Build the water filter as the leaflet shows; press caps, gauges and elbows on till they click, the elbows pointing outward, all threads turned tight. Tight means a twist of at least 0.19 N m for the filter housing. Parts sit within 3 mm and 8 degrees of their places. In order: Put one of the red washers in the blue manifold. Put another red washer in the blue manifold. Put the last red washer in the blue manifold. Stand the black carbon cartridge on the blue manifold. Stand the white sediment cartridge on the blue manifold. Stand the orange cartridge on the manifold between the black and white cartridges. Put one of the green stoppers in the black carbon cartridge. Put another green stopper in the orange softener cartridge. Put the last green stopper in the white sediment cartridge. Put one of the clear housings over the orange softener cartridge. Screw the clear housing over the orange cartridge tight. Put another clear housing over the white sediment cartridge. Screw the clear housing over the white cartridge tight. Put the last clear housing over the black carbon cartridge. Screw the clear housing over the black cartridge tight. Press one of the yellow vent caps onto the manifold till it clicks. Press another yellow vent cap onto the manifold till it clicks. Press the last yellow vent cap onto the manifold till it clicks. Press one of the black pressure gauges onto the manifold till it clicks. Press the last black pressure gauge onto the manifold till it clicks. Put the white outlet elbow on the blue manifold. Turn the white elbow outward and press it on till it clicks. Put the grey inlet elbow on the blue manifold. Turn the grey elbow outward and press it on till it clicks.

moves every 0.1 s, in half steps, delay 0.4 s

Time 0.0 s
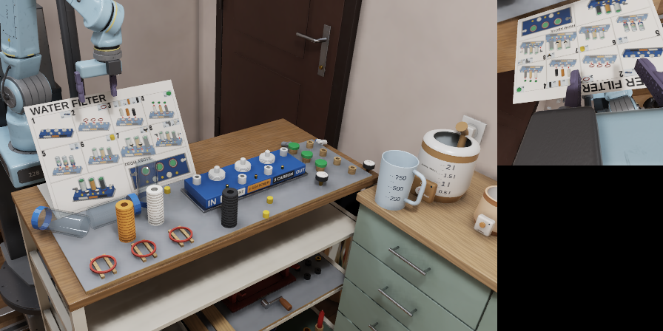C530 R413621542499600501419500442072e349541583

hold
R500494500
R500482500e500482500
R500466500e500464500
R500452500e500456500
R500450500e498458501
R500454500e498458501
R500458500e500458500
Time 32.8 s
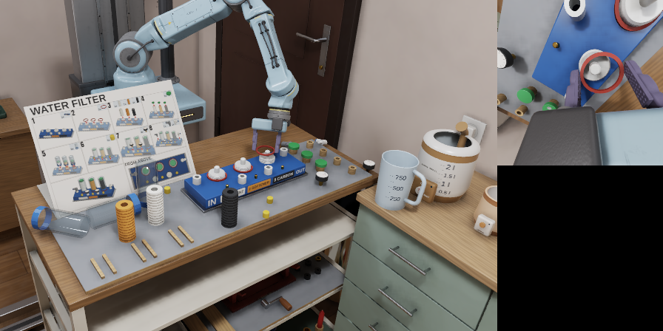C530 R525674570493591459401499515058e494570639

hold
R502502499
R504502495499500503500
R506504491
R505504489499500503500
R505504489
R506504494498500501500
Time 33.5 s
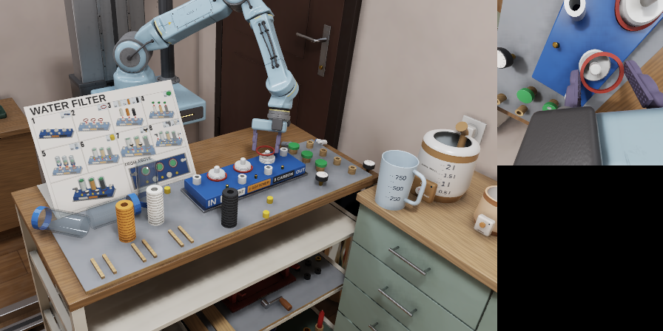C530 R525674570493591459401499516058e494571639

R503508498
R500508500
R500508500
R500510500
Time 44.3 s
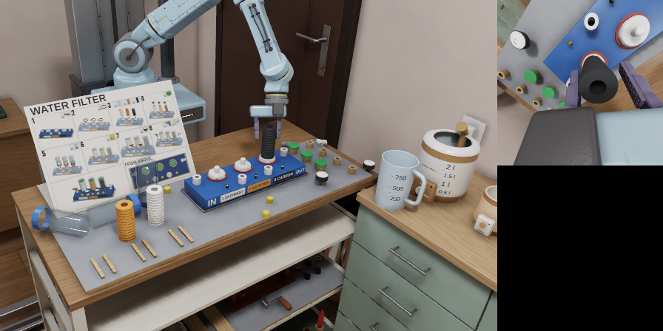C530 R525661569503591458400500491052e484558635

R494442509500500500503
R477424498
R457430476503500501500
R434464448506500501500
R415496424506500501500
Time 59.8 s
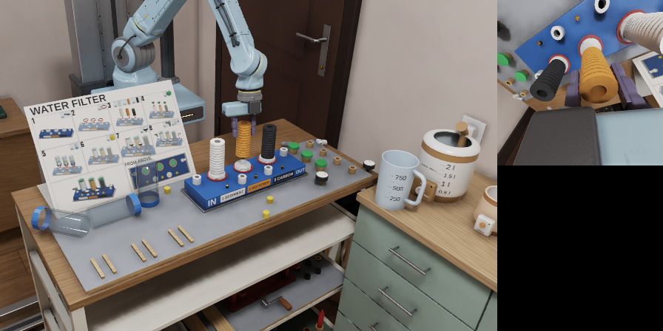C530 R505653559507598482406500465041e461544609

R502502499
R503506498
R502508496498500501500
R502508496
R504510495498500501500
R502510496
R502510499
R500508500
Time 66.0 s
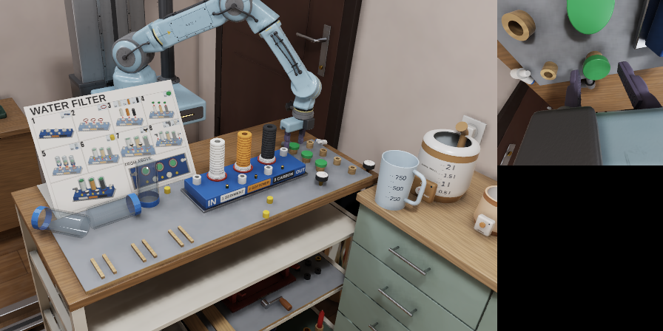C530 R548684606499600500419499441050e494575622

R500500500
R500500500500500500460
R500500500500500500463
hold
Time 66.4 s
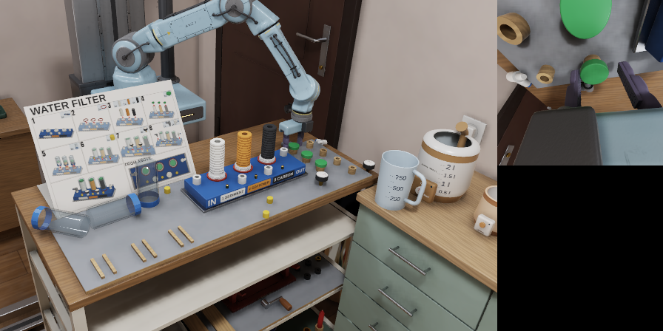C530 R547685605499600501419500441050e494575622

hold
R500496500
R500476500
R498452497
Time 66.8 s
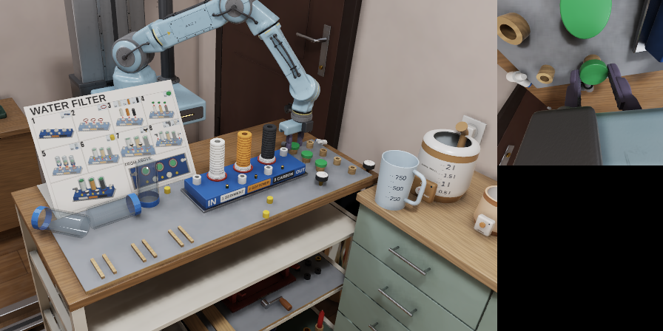C530 R547685605499600501419500441036e494575622

R487426485500504500500
R475414466500508500500
R465410449500512500500
R460416440501514502500
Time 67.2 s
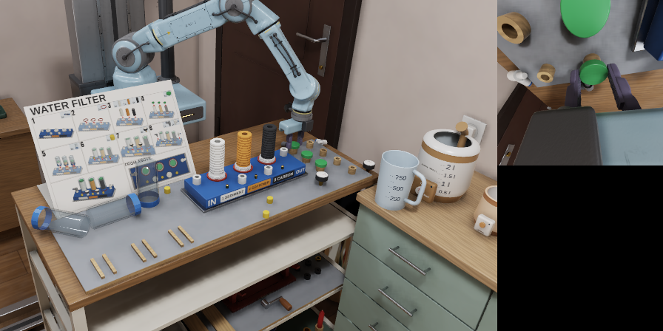C530 R547682605499600501419500441036e492571622

R456418435501516502500
R454418432498516501500
R454422432498516501500
R454428432501516502500
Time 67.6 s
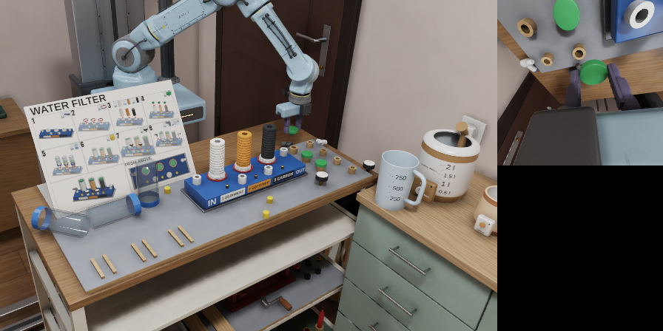C530 R541663597500600500415500447036e482559619

R455452434500512500500
R459482439500510500500
R474512462500506500500
R490530485500504500500
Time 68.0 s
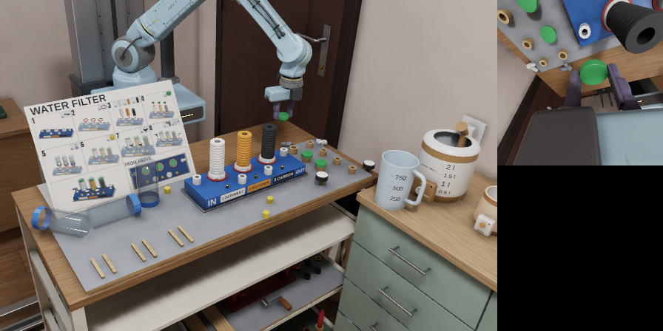C530 R532646582499600500409499458036e471549615

R499524498
hold
hold
hold
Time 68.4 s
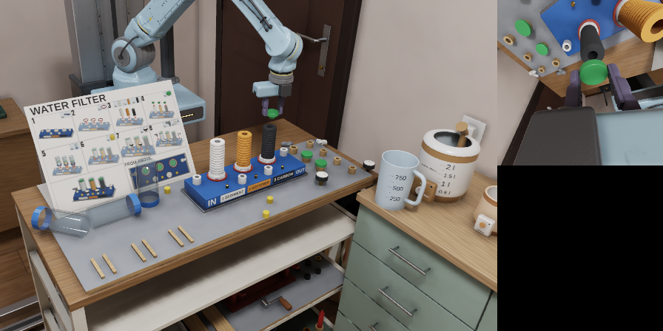C530 R524644572499600501407500464036e468549611

hold
hold
hold
R500502500
R498506501
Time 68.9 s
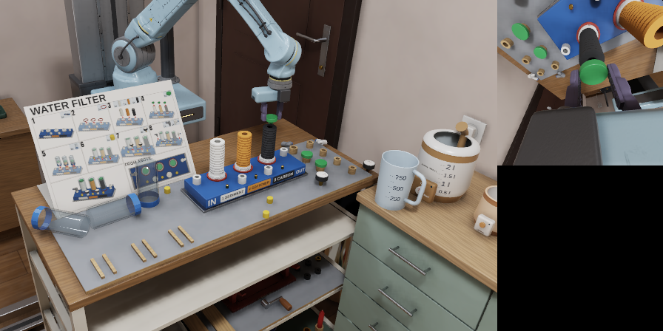C530 R524646572499600501407499464036e469549611

R498510501498500501500
R498512501
R500512500
R500510500
R500510500
R500510500
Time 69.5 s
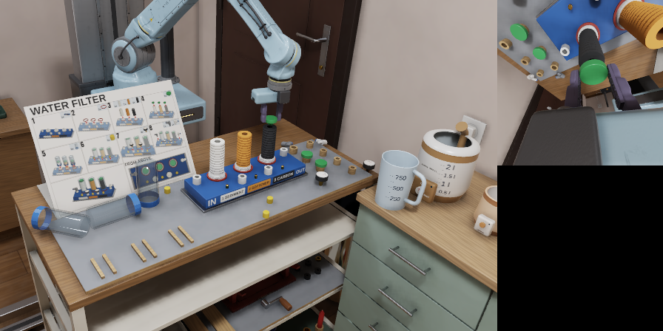C530 R524647572499600500407499464036e469550611

R500508500
R500508500
R500510500
R500510500
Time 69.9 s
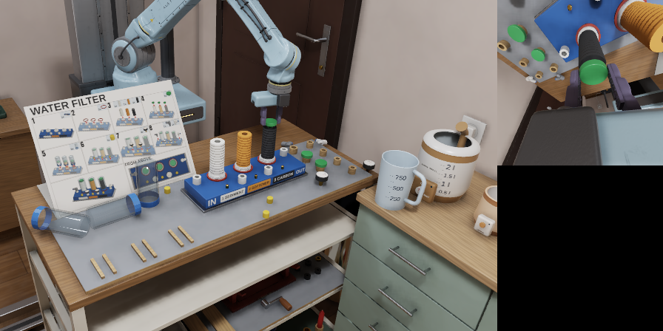C530 R524650572499600500407499464036e470551611

R500506500
R500504500
hold
hold
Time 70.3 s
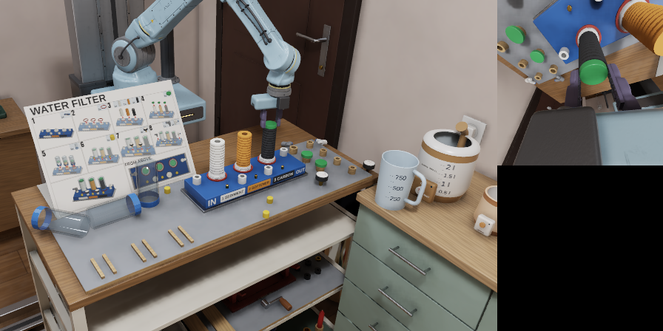C530 R524652572499600500407499464036e471552610

R500502500500500500511
R498500501
R501498502
R504492502
R506472501
R505450504500498500504
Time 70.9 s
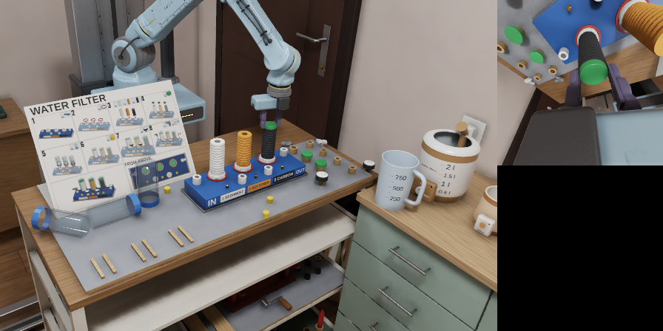C530 R524652572498600500407498464045e471552610

R519434514500494500500
R540440526500490500500
R560494539500488500500
R571552544501486502500
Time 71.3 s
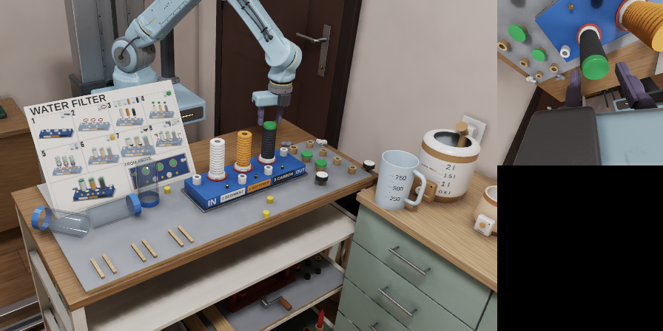C530 R525646573498600500407498464051e469550612

R573586545503486501500
R568590543502486499500
R564590541501484497500
R565594539499484498500
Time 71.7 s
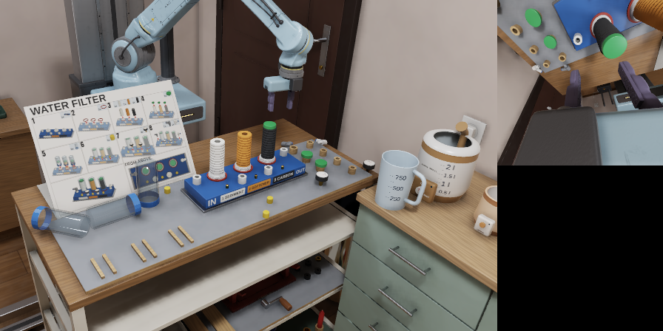C530 R537644580498600500410498456051e475553615

R557592534500488500500
R545584530502490499500
R528568520
R514548507499496498500
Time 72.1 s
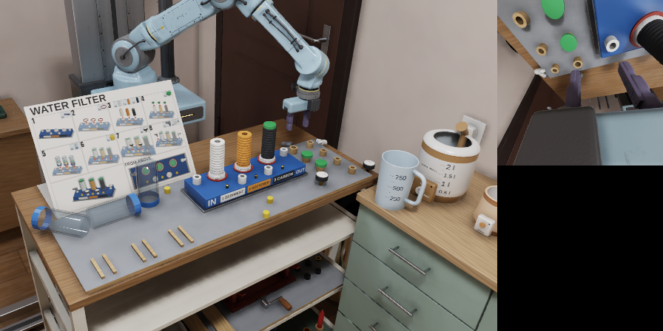C530 R551664589498600500416499446051e488569616

R504522502
hold
R500500500
hold
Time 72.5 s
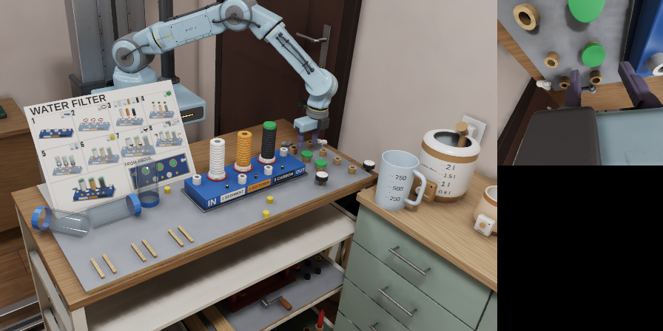C530 R558678593499600501419499441051e495581616

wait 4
R499514498
R499528496
R496532493
R494524494500500500460
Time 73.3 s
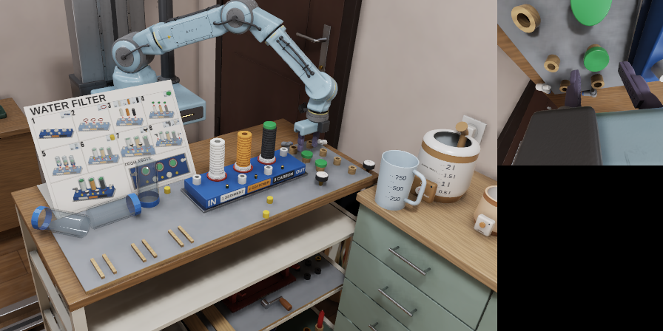C530 R558679593499600500419499441051e495581616

R495512496500500500460
R499504498500502500460
R500500500500500500460
R500500500500500500490
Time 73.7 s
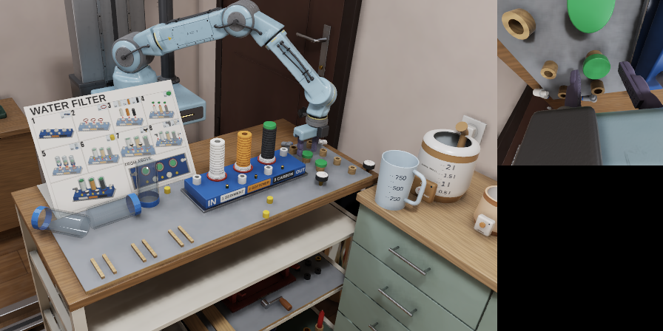C530 R557684593499600500419499441051e496585615

R500500500500500500490
R500496500500500500490
R500474500
R500448500
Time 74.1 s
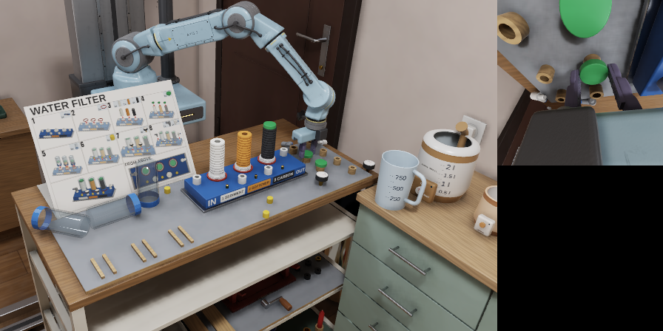C530 R557686592499600500419499441036e496585615

R497418499500504500500
R494400494500506500500
R481392486500506500500
R465398477501508502500
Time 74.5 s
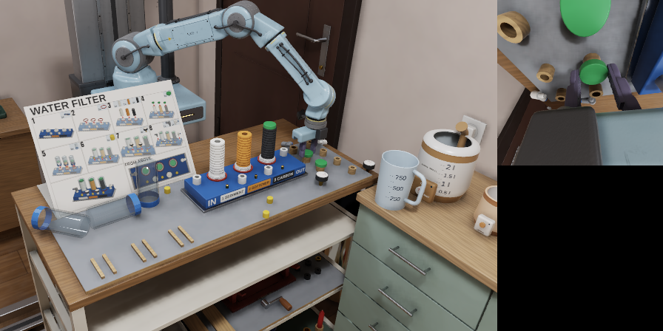C530 R557682592499600500419499441036e495581615

R447406464501510502500
R431422455500512500500
R417440445500512500500
R412456441501512502500
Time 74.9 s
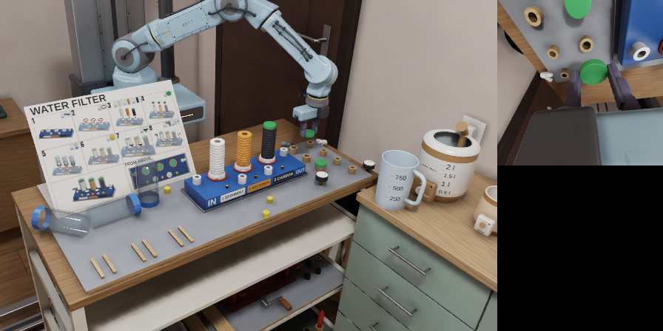C530 R554660590499600500417499445036e487567616

R410464438499512503500
R408466439498510501500
R404470437500510500500
R407480437500510500500
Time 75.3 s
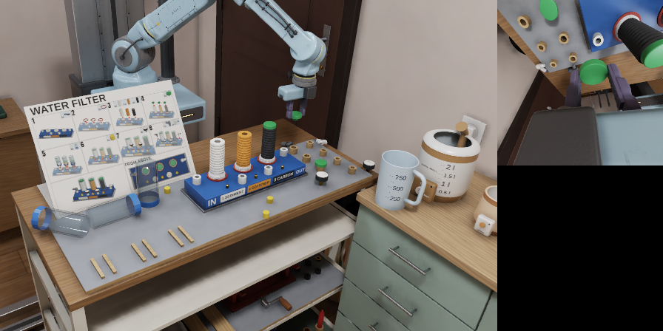C530 R538645580499600501412500453036e474553613

R419506444500508500500
R432530457500508500500
R460540474
R483538490
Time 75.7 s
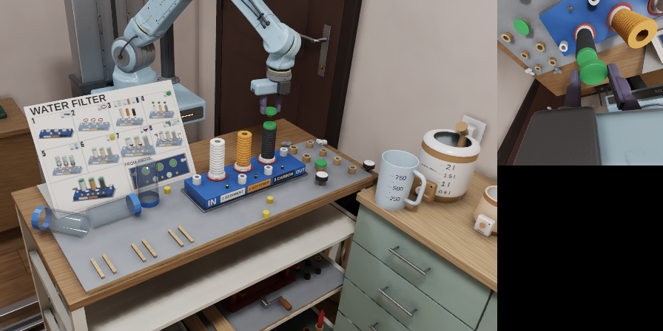C530 R518638566499600501408499460036e461545609

R496522498
R500508500
hold
hold
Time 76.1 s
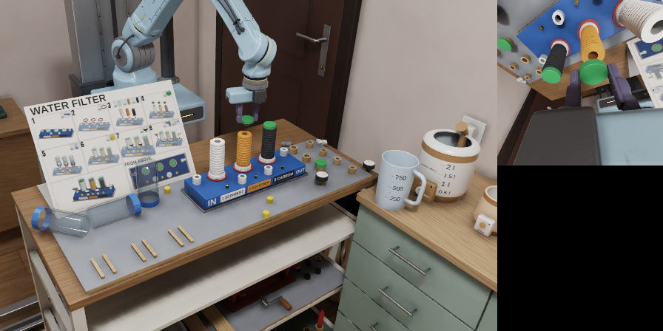C530 R506644558499600501407500464036e459545604

hold
hold
hold
R500502500
R498506501499500503500
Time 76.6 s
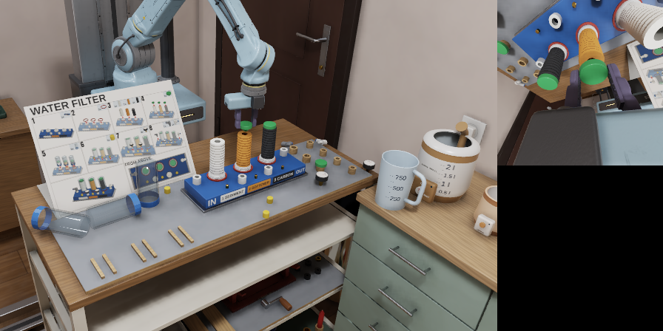C530 R506646558499600501407499464036e459545604

R498510501
R499512503
R498510501
R500510500
R500510500
R500510500
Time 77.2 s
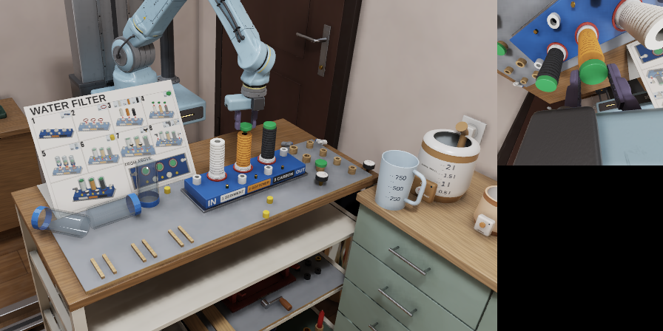C530 R505648559498600500407498464036e460546604

R500508500
R500508500
R500510500
R500510500
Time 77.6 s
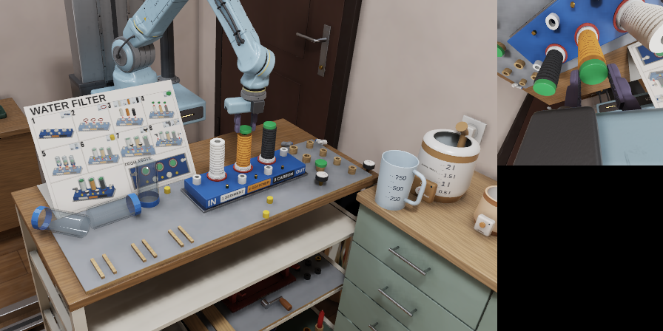C530 R505650559498600500407498464036e461547603

R500508500
hold
hold
R500502500500500500511
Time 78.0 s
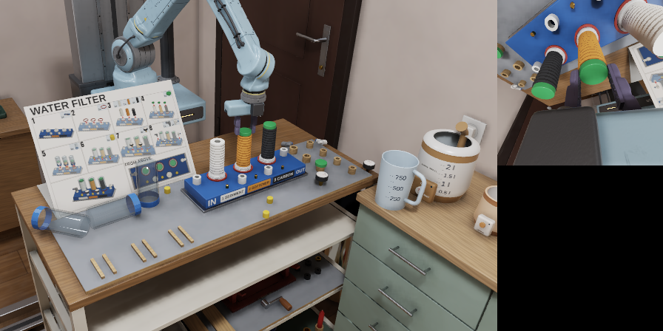C530 R505652559498600500407498464036e462548603

R500500500
R501498502
R504492502
R504470502
R503444501500498500504
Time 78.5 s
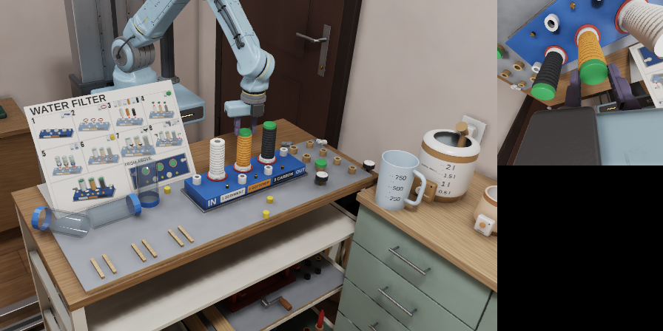C530 R505652559498600500407498464044e462548603

R506412501497494499500
R518398505496488498500
R548428518497484495500
R579478528497482495500
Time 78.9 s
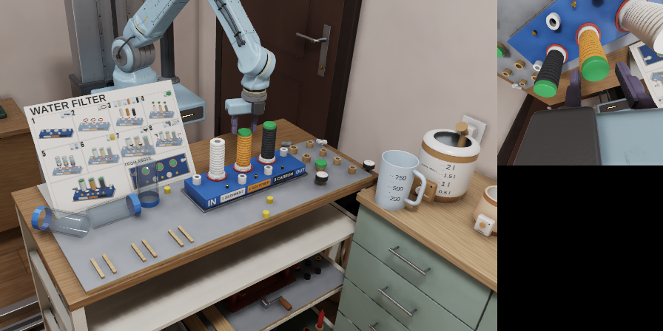C530 R506647559498600500407498464049e460545605

R594534533496480493500
R590568533494478494500
R587582533493478493500
R589586532493478493500
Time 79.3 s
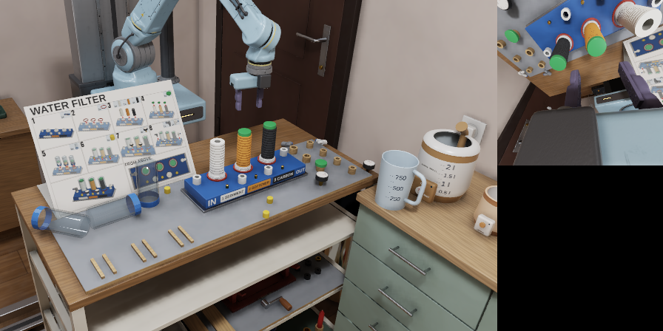C530 R513630561501600498411500455051e459542610

R588586530493478493500
R586588531493478493500
R586588531493478493500
R585586530494480494500
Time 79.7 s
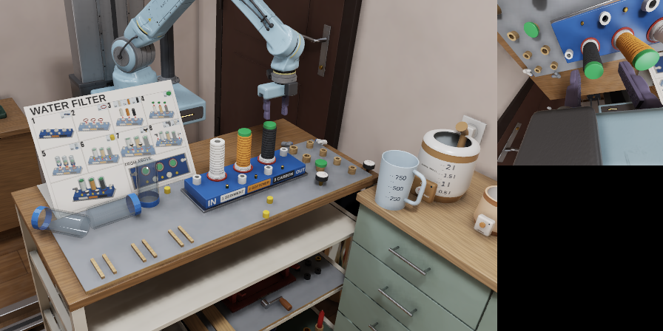C530 R533645568506600494419501441051e472553609

R582584529494484494500
R574576527495488496500
R555556521495492496500
R537538511496494498500
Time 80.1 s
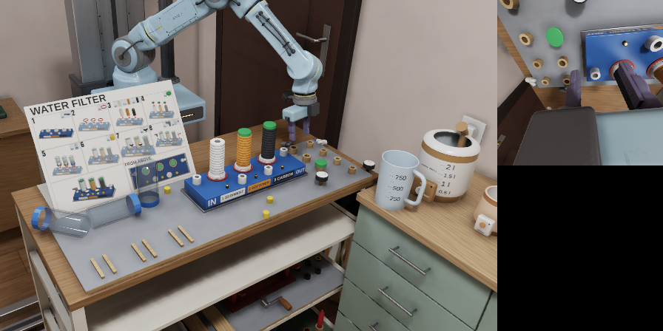C530 R552663575511599490430501429051e486570610

R519520507
hold
hold
hold
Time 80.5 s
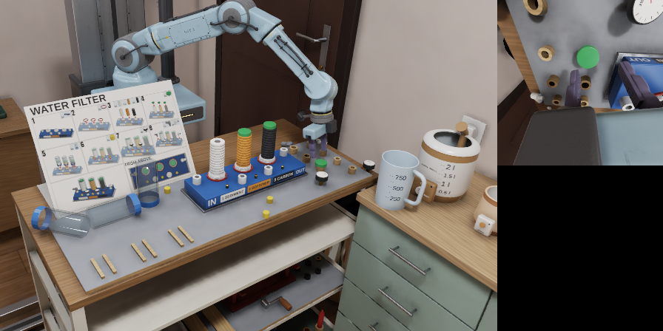C530 R566677580514598488436500423051e495584612

hold
hold
hold
R502514496
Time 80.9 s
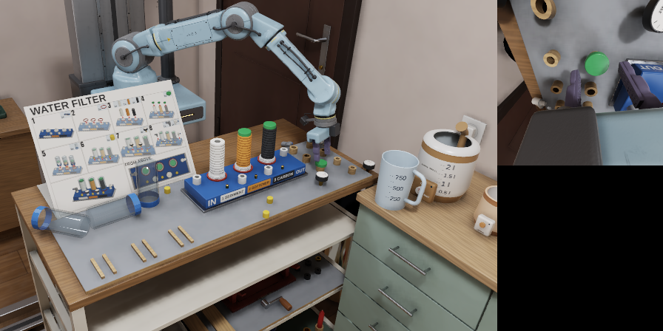C530 R567679581514598488437499422051e495585612

R503528493
R500530493
R496522493500502500460
R497512495500502500460
R499504498500500500460
R500500500500500500460
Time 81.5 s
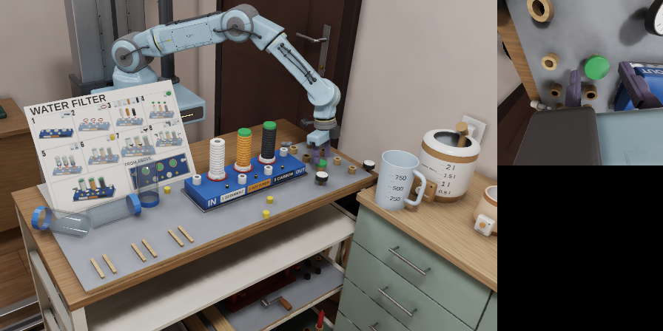C530 R568683580514598488437499422051e496588611

R501500502500500500490
R501500502500500500490
R501496502500500500490
R501474502
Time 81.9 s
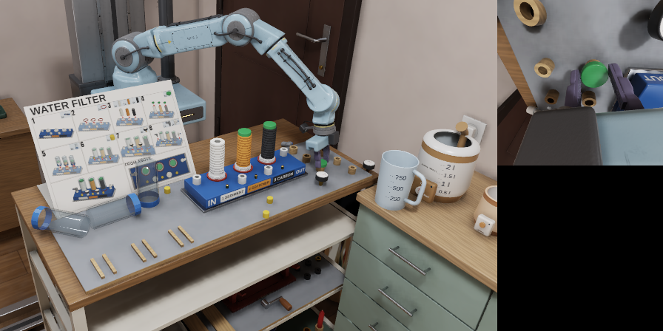C530 R567685579514598487436499423037e497589611

R498448501
R491418497502504499500
R478404488500508500500
R458400480500510500500
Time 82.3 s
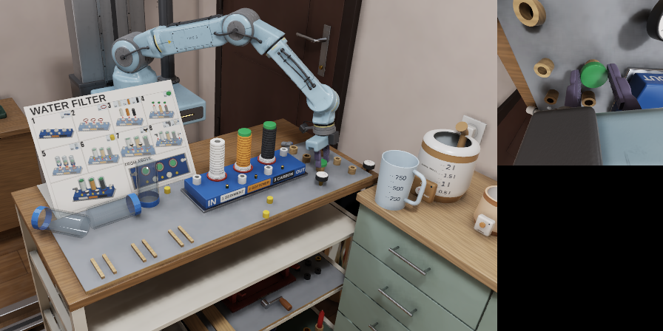C530 R567685579514598487436499423036e496588611

R439410474500512500500
R423426465501516502500
R412440458501516502500
R403448457501516502500
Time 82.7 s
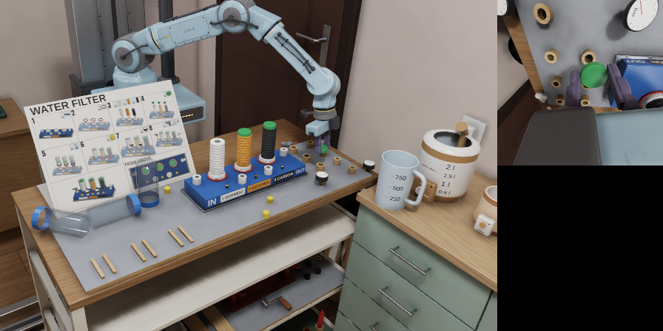C530 R564666577514598487433500425036e489573612

R399454454501518502500
R399456454498520501500
R399458454498520501500
R400456456500518500500
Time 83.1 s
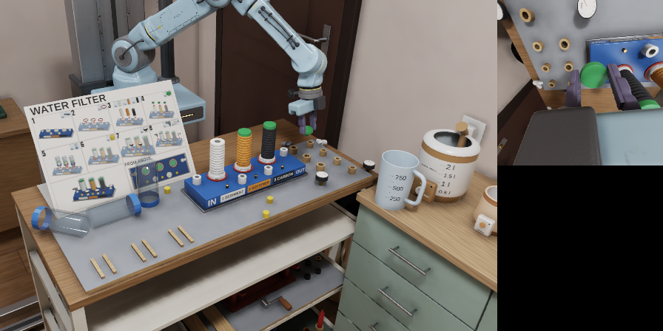C530 R546651570513598486425500433036e476557611

R402458455501518502500
R401458453501518502500
R399460454498516501500
R399476454498514501500
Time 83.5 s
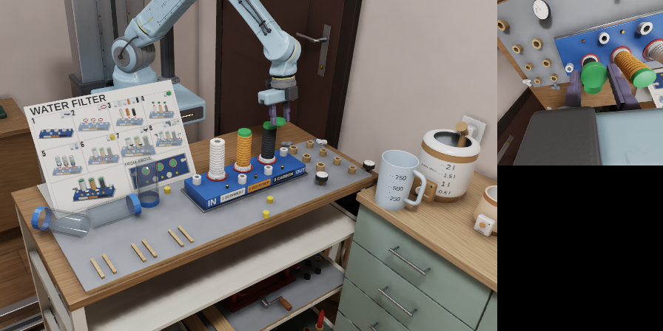C530 R524641560510598483417500445036e463545610

R403498457500514500500
R425536464500512500500
R447564475498510501500
R475564488498508501500
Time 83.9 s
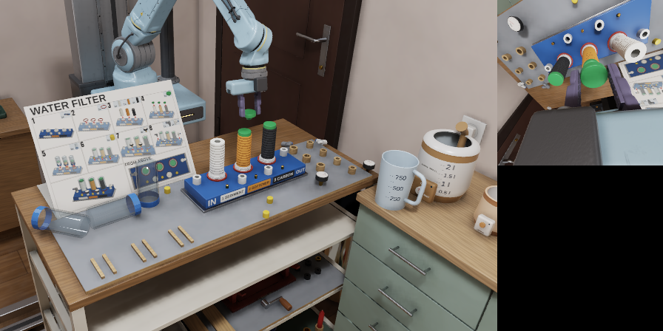C530 R502632550508598482410499456036e450537610

R491546497500504500500
R498524501
hold
hold
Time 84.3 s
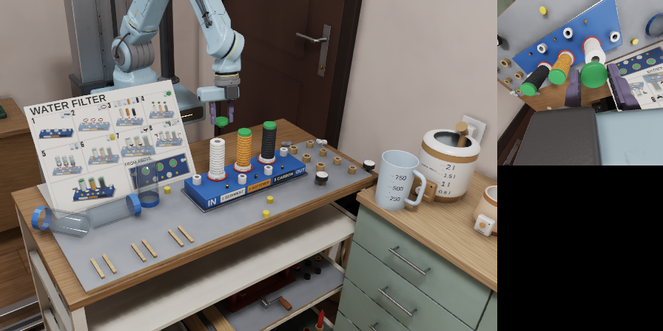C530 R488641543506598481407499464036e448539604

hold
hold
hold
hold
